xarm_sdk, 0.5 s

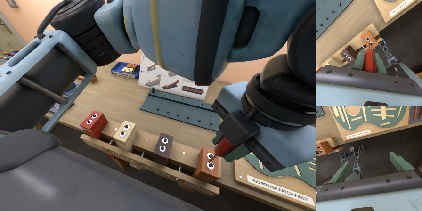R 291 -365 302, 0 0 -100, 0 -100 0, 110. L 321 -68 218, 0 1 -100, -76 -65 -1, 26. Base. Head 20 48. Camera 189 27 446, 63 23 -74, 34 -94 0
right.set_servo_cartesian([291.1, -365.2, 301.9, 180.0, -0.1, 0.0])
right.set_gripper_position(850)
left.set_servo_cartesian([321.3, -68.3, 218.0, -179.5, 0.4, -49.2])
left.set_gripper_position(203)
base.move(0.0, 0.0, 0.0)
head.move(20.0, 48.1)

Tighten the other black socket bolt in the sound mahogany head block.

right.set_servo_cartesian([291.1, -365.2, 302.3, 180.0, -0.1, 0.0])
left.set_servo_cartesian([320.2, -69.7, 218.3, -179.6, 0.0, 8.4])
left.set_gripper_position(0)
base.move(0.0, -0.2, 0.0)
